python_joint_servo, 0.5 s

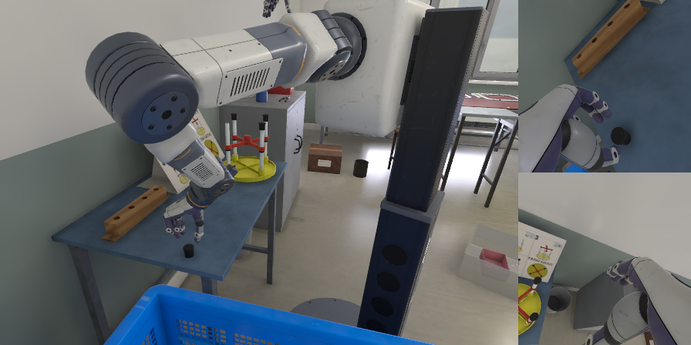R joints 120 55 -77 91 -94 98 -144, 544 -307 1373, 0 0 -100, 100 0 0, 96, tips 15 -12 123, 21 106 124, 4 106 125, -13 107 122, -28 104 102. L joints 47 84 -108 127 -8 -51 107, 327 366 806, 0 0 -100, -98 -21 0, 40, tips 15 -19 125, 24 -74 125, 6 -74 125, -10 -40 66, -21 -39 59. Torso joints 762. Base. Camera -217 753 1273, 57 -71 -41, -78 -63 1
right.servo_j([2.099, 0.958, -1.339, 1.596, -1.635, 1.707, -2.515])
right.gripper.move(0.096)
right.move_thumb(0.015, -0.012, 0.123)
right.move_index(0.021, 0.106, 0.124)
right.move_middle(0.004, 0.106, 0.125)
right.move_ring(-0.013, 0.107, 0.122)
right.move_little(-0.028, 0.104, 0.102)
left.servo_j([0.828, 1.466, -1.884, 2.220, -0.142, -0.887, 1.873])
left.gripper.move(0.040)
left.move_thumb(0.015, -0.019, 0.125)
left.move_index(0.024, -0.074, 0.125)
left.move_middle(0.006, -0.074, 0.125)
left.move_ring(-0.010, -0.040, 0.066)
left.move_little(-0.021, -0.039, 0.059)
torso.move(0.762)
base.move(0.000, 0.000, 0.000)

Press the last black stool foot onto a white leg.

right.servo_j([2.099, 0.956, -1.340, 1.594, -1.636, 1.707, -2.515])
left.servo_j([0.806, 1.439, -1.889, 2.177, -0.172, -0.876, 1.906])
left.gripper.move(0.034)
left.move_thumb(0.015, -0.025, 0.125)
left.move_index(0.024, -0.069, 0.125)
left.move_middle(0.006, -0.071, 0.126)
left.move_ring(-0.010, -0.040, 0.065)
left.move_little(-0.022, -0.040, 0.059)
